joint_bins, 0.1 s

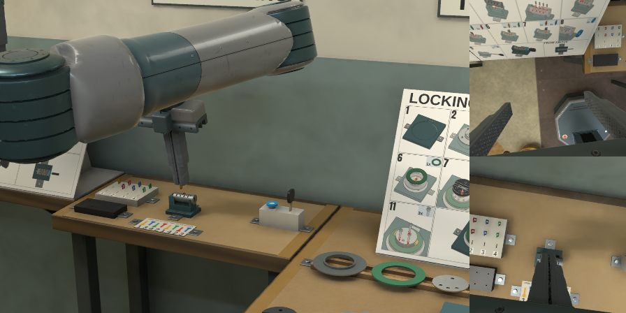R joints 94 27 -105 92 -99 73 -108, 700 -133 73, 21 -2 -98, -9 -100 0, 1. L joints 115 44 -98 95 -72 97 -129, 613 271 306, 0 0 -100, 0 -100 0, 128. Torso joints 666. Camera -635 -754 590, 89 34 -31, 35 -94 -2

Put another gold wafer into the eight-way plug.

128 128 128 128 128 128 128 2 128 128 128 128 128 128 128 255 128
